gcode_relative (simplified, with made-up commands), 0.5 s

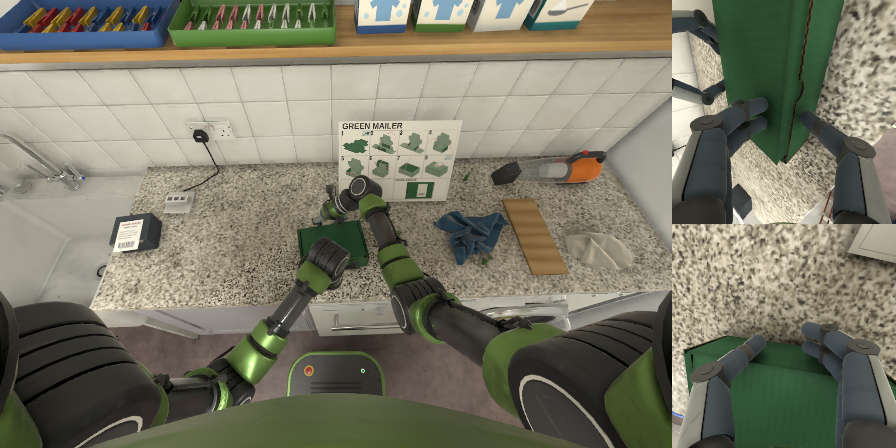R 592 28 63, 21 21 -95, 36 -93 -13, 40, tips 0 -29 146, 12 27 146, -12 28 147. L 428 29 87, 59 11 -80, -78 -15 -60, 36, tips 0 27 146, 12 -26 147, -12 -26 146. Base. Head 0 60. Camera 100 0 895, 50 0 -87, 0 -100 0

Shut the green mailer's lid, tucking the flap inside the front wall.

T1 G91 G1 X-3.4 Y-4.8 Z46.0 A-3.1 B3.1 C-2.6 S39.1
T2 G91 G1 X-16.0 Y32.6 Z39.2 A0.8 B-2.4 C0.0 S35.0
T2 M100 (index) 0.0 -2.0 0.2
T2 M100 (middle) 0.0 0.0 1.0
